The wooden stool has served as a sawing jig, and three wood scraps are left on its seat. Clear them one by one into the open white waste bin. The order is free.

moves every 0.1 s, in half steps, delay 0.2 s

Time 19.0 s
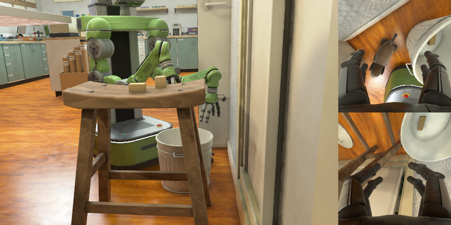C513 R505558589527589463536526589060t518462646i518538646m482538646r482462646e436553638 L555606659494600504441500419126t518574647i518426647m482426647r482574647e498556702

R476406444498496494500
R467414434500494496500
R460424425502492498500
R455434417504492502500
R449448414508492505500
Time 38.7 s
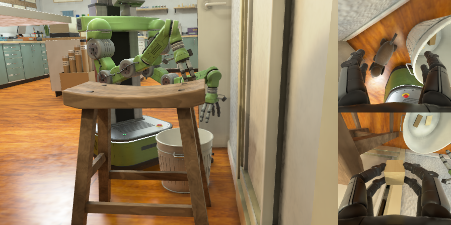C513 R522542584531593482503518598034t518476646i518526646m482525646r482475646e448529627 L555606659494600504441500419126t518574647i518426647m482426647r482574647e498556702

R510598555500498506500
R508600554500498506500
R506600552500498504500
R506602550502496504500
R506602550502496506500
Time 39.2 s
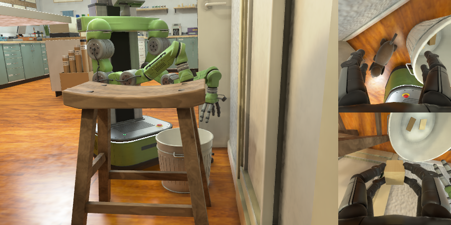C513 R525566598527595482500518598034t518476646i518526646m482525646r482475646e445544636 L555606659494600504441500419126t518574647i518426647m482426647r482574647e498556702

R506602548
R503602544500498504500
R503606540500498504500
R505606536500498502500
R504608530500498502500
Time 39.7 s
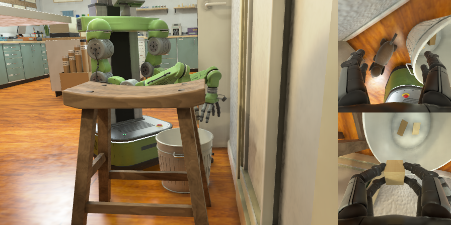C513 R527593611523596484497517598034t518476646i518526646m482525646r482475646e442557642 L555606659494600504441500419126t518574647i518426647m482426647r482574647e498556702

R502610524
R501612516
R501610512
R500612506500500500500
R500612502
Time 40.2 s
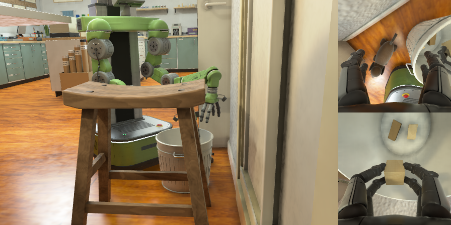C513 R528626619520597484495517598034t518476646i518526646m482525646r482475646e440567645 L555606659494600504441500419126t518574647i518426647m482426647r482574647e498556702

R500612500
R498612500
R498604498
R500590498e539488491
R500570498
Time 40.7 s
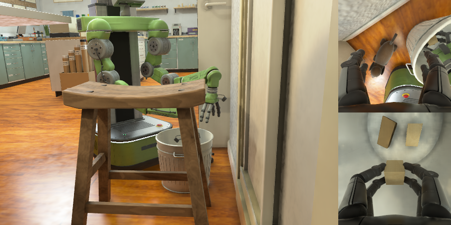C513 R528653620519597484495517598034t518476646i518526646m482525646r482475646e445571645 L555606659494600504441500419126t518574647i518426647m482426647r482574647e498556702

R500548498
R500528498
hold
hold
hold
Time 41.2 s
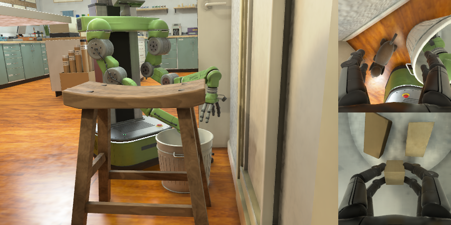C513 R528673620519597484495517598034t518476646i518526646m482525646r482475646e454568643 L555606659494600504441500419126t518574647i518426647m482426647r482574647e498556702

hold
hold
R502498498
hold
R500498500
hold
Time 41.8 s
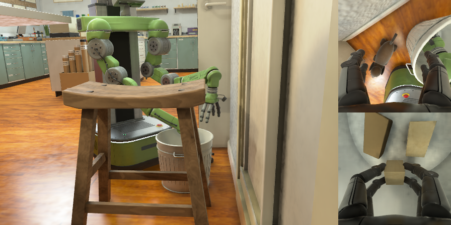C513 R528674620520597484495517598034t518476646i518526646m482525646r482475646e455568643 L555606659494600504441500419126t518574647i518426647m482426647r482574647e498556702

hold
Rt500513496i500481494m500481494r500518494
Rt500504499i500493499m500493499r500506499
Rt500499500i500501500m500501500r500499500
Rt500499500i500501500m500501500r500499500
Rt500499500i500502500m500502500r500499500
Rt500498500i500502500m500502500r500498500
Rt500495500i500504500m500505500r500495500
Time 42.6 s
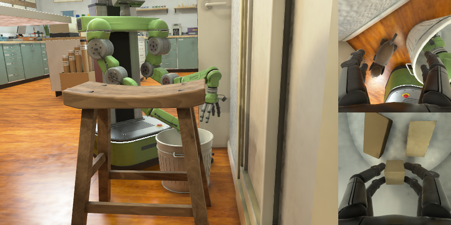C513 R528674620520597484495517598038t518474646i518528646m482527646r482473646e455568643 L555606659494600504441500419126t518574647i518426647m482426647r482574647e498556702

Rt500495500i500504500
Rt500496500
Rr500498500
R500496500t500497500i500503500m500503500r500497500
R500482500t500494500i500506500m500506500r500494500
R500462500
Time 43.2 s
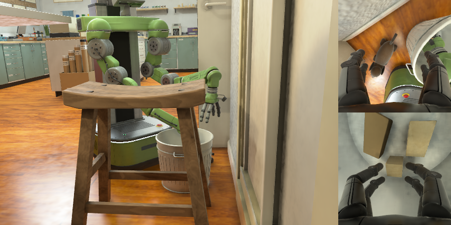C513 R528674620520597484495517598049t518468646i518532646m482532646r482468646e455568643 L555606659494600504441500419126t518574647i518426647m482426647r482574647e498556702

R498436500
R498416500
R498400500
R500394500
R500392500
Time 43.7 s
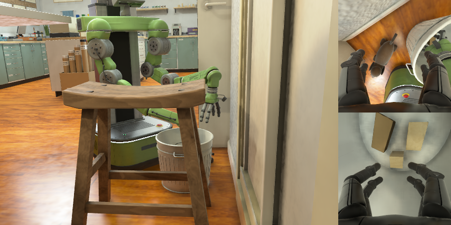C513 R528662620520597484495517598060t518462646i518538646m482538646r482463646e446571644 L555606659494600504441500419126t518574647i518426647m482426647r482574647e498556702

R500392500
R500390498
R500390498
R500392500
R500392500
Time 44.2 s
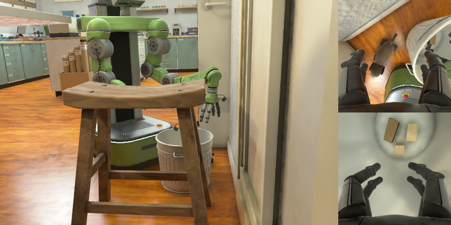C513 R528636620521597484495517598060t518462646i518538646m482538646r482462646e440568646 L555606659494600504441500419126t518574647i518426647m482426647r482574647e498556702

R500390500
R498394500
R500406500
R500428500
R500460500
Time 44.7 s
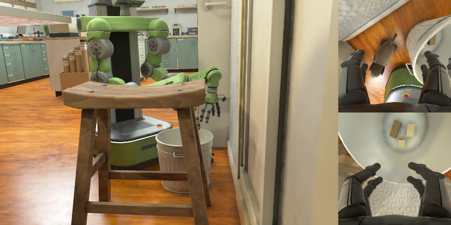C513 R528608620521597484495517598060t518462646i518538646m482538646r482462646e441560645 L555606659494600504441500419126t518574647i518426647m482426647r482574647e498556702

R500484500
hold
hold
hold
hold
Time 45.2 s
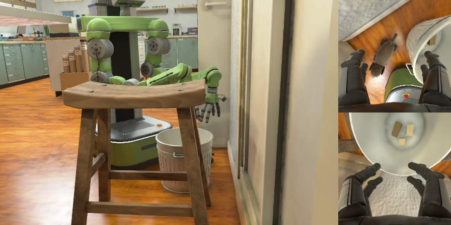C513 R528596620520597484495517598060t518462646i518538646m482538646r482462646e443556645 L555606659494600504441500419126t518574647i518426647m482426647r482574647e498556702

hold
hold
hold
hold
hold
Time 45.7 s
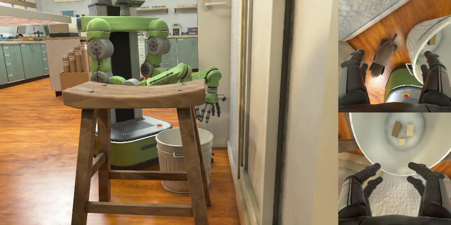C513 R528596620520597484495517598060t518462646i518538646m482538646r482462646e443556645 L555606659494600504441500419126t518574647i518426647m482426647r482574647e498556702

hold
hold
hold
hold
hold
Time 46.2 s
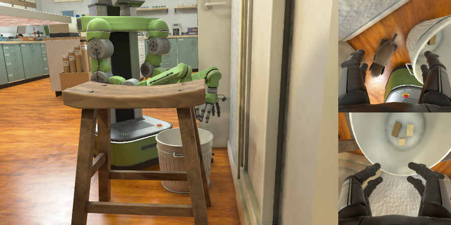C513 R528596620520597484495517598060t518462646i518538646m482538646r482462646e443556645 L555606659494600504441500419126t518574647i518426647m482426647r482574647e498556702

done
